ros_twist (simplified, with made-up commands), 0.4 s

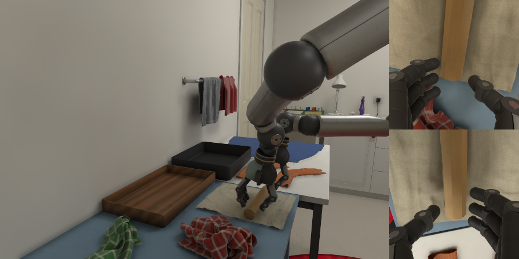R 460 -114 59, 20 11 -97, 98 -1 20, 40, tips 0 -29 145, 23 30 147, 0 28 146, -23 27 146. L 468 71 59, 20 -10 -98, -98 1 -20, 41, tips 0 29 145, 23 -28 147, 0 -30 147, -23 -26 146. Camera 283 869 448, 43 -88 -19, -90 -44 0

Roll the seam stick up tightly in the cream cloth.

right_twist: {linear: {x: -0.116, y: -0.018, z: 0.013}, angular: {x: -0.18, y: 0.36, z: -0.10}}
right_gripper: {position: 0.045}
right_thumb: {thumb_x: 0.000, thumb_y: 0.000, thumb_z: 0.000}
right_index: {index_x: 0.000, index_y: 0.000, index_z: 0.000}
right_middle: {middle_x: 0.000, middle_y: 0.000, middle_z: 0.000}
right_ring: {ring_x: 0.000, ring_y: 0.002, ring_z: 0.000}
left_twist: {linear: {x: -0.108, y: 0.023, z: 0.014}, angular: {x: 0.18, y: 0.34, z: -0.06}}
left_gripper: {position: 0.046}
left_thumb: {thumb_x: 0.000, thumb_y: 0.000, thumb_z: 0.000}
left_index: {index_x: 0.000, index_y: 0.000, index_z: 0.000}
left_middle: {middle_x: 0.000, middle_y: 0.003, middle_z: -0.002}
left_ring: {ring_x: 0.000, ring_y: -0.003, ring_z: 0.000}
